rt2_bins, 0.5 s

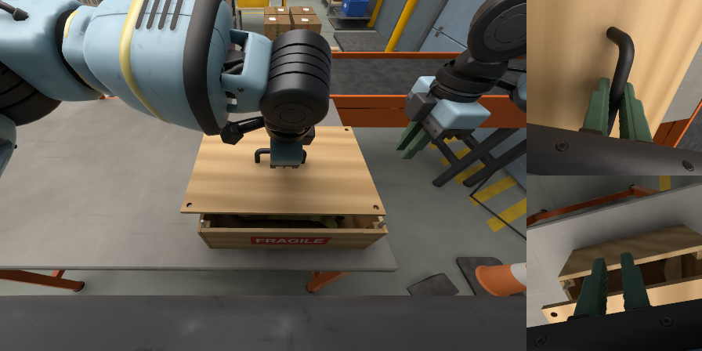R 472 -291 204, -1 0 -100, -100 2 1, 15. L 477 -36 189, 41 -1 -91, 91 -1 41, 11. Base. Head 0 53. Camera 197 0 479, 60 0 -80, 0 -100 0

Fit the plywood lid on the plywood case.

0 128 128 128 128 128 128 220 118 117 125 128 128 130 255 128 128 128 128 128
